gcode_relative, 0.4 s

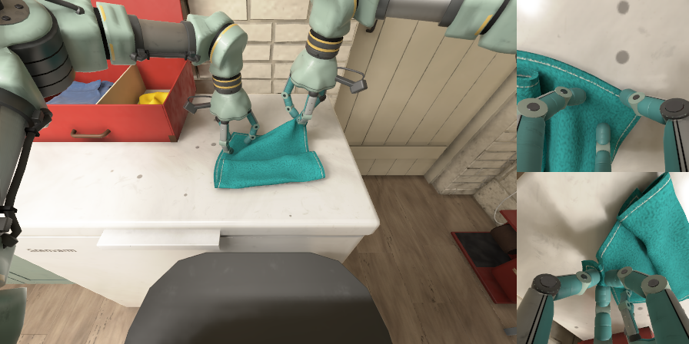R 551 -97 99, 11 11 -99, -50 86 4, 5, tips 0 -12 144, 9 5 142, -8 5 143. L 554 62 18, 0 -2 -100, 74 67 -1, 46, tips 0 30 147, 27 -15 146, -27 -15 146. Base. Head 0 48. Camera 105 0 400, 67 0 -75, 0 -100 0

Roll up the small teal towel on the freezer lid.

T1 G91 G1 X0.0 Y0.0 Z0.0 A0.0 B0.0 C0.0 S11.7
T2 G91 G1 X0.0 Y0.0 Z0.0 A0.0 B0.0 C0.0 S14.4
T2 M100 (thumb) 0.0 -15.4 -5.5
T2 M100 (index) -17.8 10.1 -7.2
T2 M100 (middle) 18.1 9.2 -7.4
